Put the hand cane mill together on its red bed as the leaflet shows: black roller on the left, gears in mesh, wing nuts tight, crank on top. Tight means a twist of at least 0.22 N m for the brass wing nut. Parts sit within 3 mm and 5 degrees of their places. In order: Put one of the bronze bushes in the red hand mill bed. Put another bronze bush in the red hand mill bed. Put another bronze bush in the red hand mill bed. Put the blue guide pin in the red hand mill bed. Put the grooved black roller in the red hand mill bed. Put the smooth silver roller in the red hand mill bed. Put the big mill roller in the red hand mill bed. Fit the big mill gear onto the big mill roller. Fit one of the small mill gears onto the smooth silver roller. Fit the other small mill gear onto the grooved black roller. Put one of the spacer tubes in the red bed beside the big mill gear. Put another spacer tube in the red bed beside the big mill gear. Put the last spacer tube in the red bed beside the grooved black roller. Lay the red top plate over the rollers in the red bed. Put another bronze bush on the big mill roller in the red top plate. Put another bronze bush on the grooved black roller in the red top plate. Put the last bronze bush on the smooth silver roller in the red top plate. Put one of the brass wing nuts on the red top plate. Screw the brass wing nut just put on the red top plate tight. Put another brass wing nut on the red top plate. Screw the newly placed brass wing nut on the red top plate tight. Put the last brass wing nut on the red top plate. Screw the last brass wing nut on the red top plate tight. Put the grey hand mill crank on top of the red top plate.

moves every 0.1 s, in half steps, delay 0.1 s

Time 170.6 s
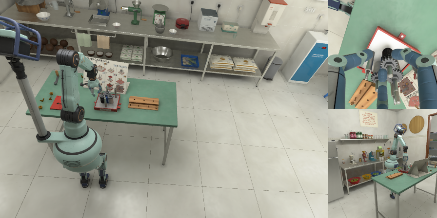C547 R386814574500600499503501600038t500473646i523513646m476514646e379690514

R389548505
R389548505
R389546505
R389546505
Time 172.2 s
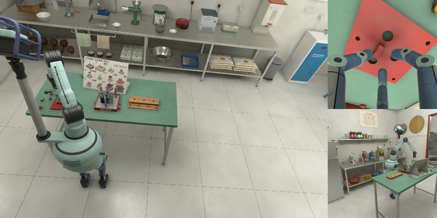C547 R312845577501600499503501600039t500473646i524513646m476514646e343712541

R500504500
R500516500
R500528500502498501500t500504500i496498500m504497500
R500532500
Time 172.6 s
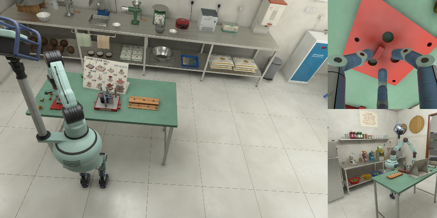C547 R312848577500600500503500600038t500473646i523513646m476514646e343713541

R500528500t500504500
R500516500t500504500i496498500m504498500
Rt500499500i496498500m504498500
Rt500499500m504498500
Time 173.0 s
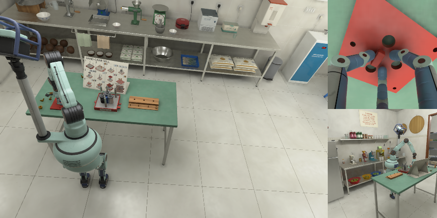C547 R312852577500600500502500600029t500477647i519511646m481511646e341716544

Ri496498500m504498500
Ri496498500m504498500
Ri496498500m504498500
Ri496498500m504497500
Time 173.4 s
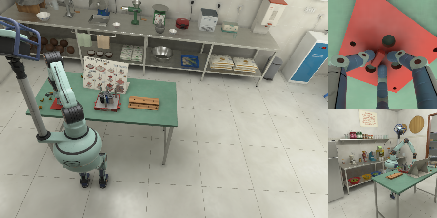C547 R312852577500600500502500600023t500476647i515509646m485509647e341716544

Ri496498500m504497500
Ri496498500m504497500
Ri496497500m504498500
Ri496497500m504498500
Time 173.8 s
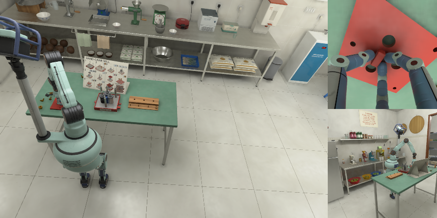C547 R312852577500600500502500600016t500476646i510506646m490506647e341716544

Ri496497500m505498500
Ri496497500m505497500
Rt500501500i499499499m501499499
Rt500509496i489493492m511493492
R500502500t500518492i479488483m521488483
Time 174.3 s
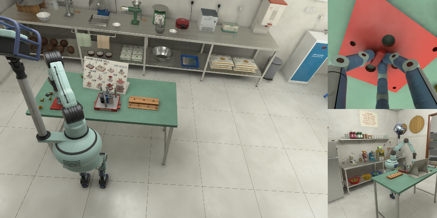C547 R312852578500600500502500600011t500476647i508504647m493504648e341716544

Rt500523488i473484477m527484477
Rt500522489i474485478
R502494504493500500500
R502484511480500500500
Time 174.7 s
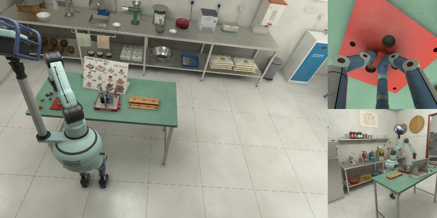C547 R312853577500600500502500600006t500479645i505503645m495503645e341716544

R500472517472500501500
R500464517467500501500
R501450518467500501500
R503436520472500501500
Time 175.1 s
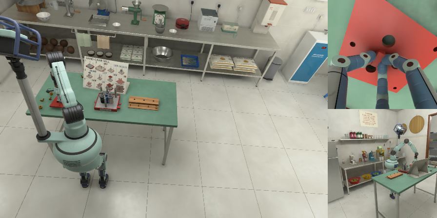C547 R312848580500598481502519598006t500479645i505503645m495503645e343719548

R510434513479500502500
R521436508
R538438506
R554444505501500498500
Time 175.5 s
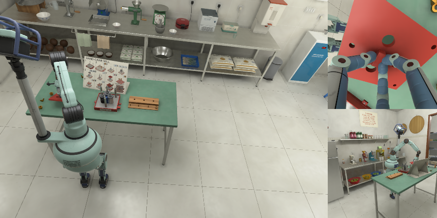C547 R314835582499594466502534594006t500480645i505504645m495504646e347718548

R565446506503500500500
R574444507503500500500
R578444508503500500500
R580444507504500498500
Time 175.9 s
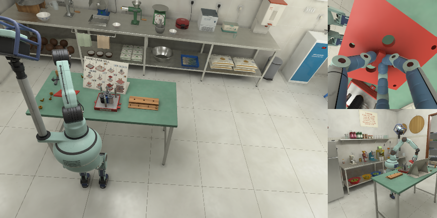C547 R328823584499595468502532595006t500480645i505504645m495504646e356709543

R580444507504500498500
R580442507503500500500
R578444508503500500500
R580444509
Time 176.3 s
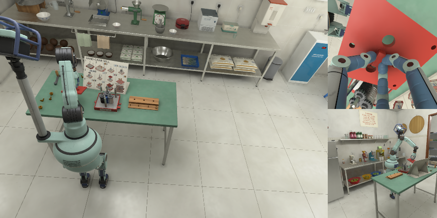C547 R346811585498596471502529596006t500480645i505504645m495504646e366702536

R581444508504500498500
R580444507
R580446507504500498500
R583450509
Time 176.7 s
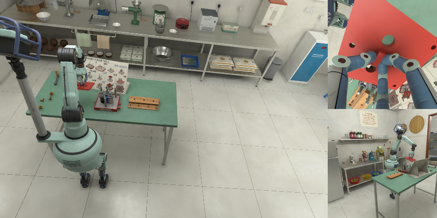C547 R363800587499596473502527596006t500480645i505504645m495504646e373697529

R586460509503500500500
R590472509
R590484509504498498500
R588494508
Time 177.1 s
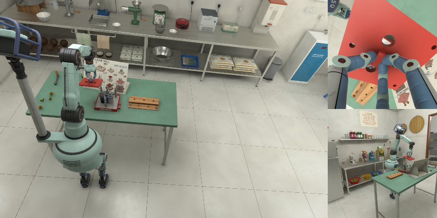C547 R382792588498597475502525597006t500480645i505504645m495504646e378695526

R581502505507500498500
R570510502511500498500
R558516496518500499500
R546524492528500499500
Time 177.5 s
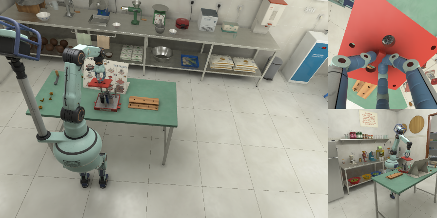C547 R400793590499598481502519598006t500480645i505504645m495504646e383695526

R531528488534500498500
R520526487534500498500
R510518487528500499500
R503510492521500498500
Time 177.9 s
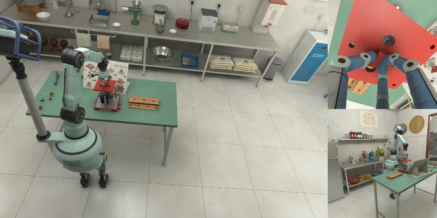C547 R408800588500600503502497600006t500480645i505504645m495504646e384692518

R501504496513500500500
R500498497506500499500
hold
hold
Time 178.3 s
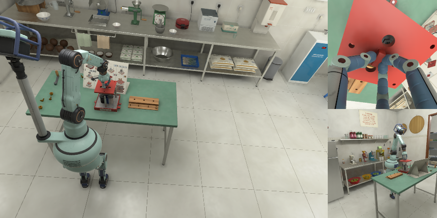C547 R409802587500599514502486599006t500480645i505504645m495504646e383690514

hold
hold
R498496499
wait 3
R500498497
